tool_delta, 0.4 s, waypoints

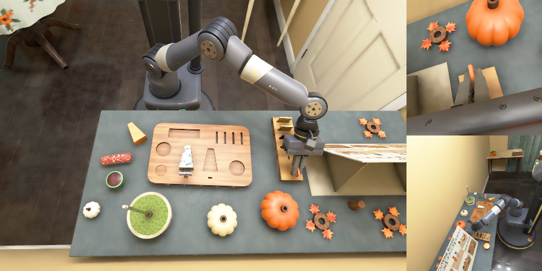R 327 669 178, 0 75 -66, -100 0 1, 5. Base. Camera 734, 2 91 41, 100 -2 0

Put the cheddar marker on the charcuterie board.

R536508461508500492499 B500500500
